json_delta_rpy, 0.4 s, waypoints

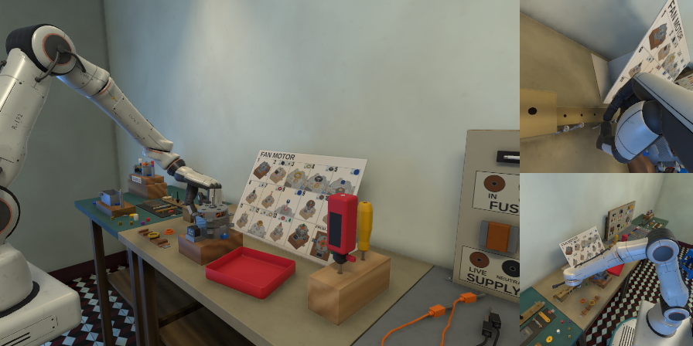R 632 -35 35, -11 -20 -97, 64 -76 8, 0, tips 24 54 155, 26 77 156, 9 62 97, -14 57 87, -30 57 78. Base. Camera -80 -742 366, 81 56 -17, 57 -82 -1

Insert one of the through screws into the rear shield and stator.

{"arm": {"position": {"x": 0.1, "y": -0.4, "z": 17.4}, "thumb": {"thumb_x": 0.9, "thumb_y": 3.0, "thumb_z": -1.0}, "index": {"index_x": 1.0, "index_y": -1.9, "index_z": -0.8}, "middle": {"middle_x": 0.0, "middle_y": 0.9, "middle_z": -0.9}, "ring": {"ring_x": -1.0, "ring_y": 1.0, "ring_z": -2.0}, "little": {"little_x": -0.1, "little_y": 0.8, "little_z": -1.4}}, "base": {"forward": -0.1, "left": -0.2, "turn_left": 0.0}}
